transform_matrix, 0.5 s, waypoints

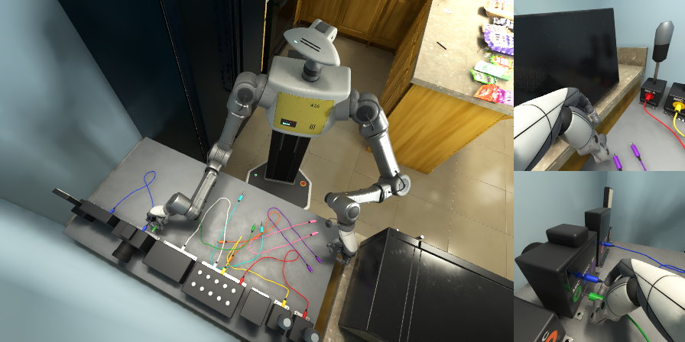R 608 -567 46, 49 -9 -87, -26 -96 -5, 0, tips 18 43 122, 19 64 122, 7 48 68, -11 47 60. L 600 239 164, 26 -26 -93, -71 -71 0, 10, tips 17 -32 122, 18 -70 123, 7 -47 80, -11 -43 71. Base. Camera 843 -85 1229, -47 -5 -88, -18 98 4
right matrix: 0.833 -0.261 0.488 0.608 -0.250 -0.964 -0.089 -0.567 0.494 -0.048 -0.868 0.046; gripper: 0.000; thumb: 0.018 0.043 0.122; index: 0.019 0.064 0.122; middle: 0.007 0.048 0.068; ring: -0.011 0.047 0.060
left matrix: 0.657 -0.707 0.262 0.600 -0.656 -0.707 -0.264 0.239 0.372 0.001 -0.928 0.164; gripper: 0.010; thumb: 0.017 -0.032 0.122; index: 0.018 -0.070 0.123; middle: 0.007 -0.047 0.080; ring: -0.011 -0.043 0.071
base: 0.000 0.000 0.000

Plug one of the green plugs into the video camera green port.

right matrix: 0.867 -0.244 0.435 0.620 -0.241 -0.968 -0.065 -0.567 0.437 -0.048 -0.898 0.048; thumb: 0.024 0.079 0.098; index: 0.028 0.027 0.095
left matrix: 0.657 -0.707 0.262 0.600 -0.655 -0.707 -0.265 0.239 0.372 0.002 -0.928 0.164; thumb: 0.017 -0.033 0.122; ring: -0.011 -0.043 0.070
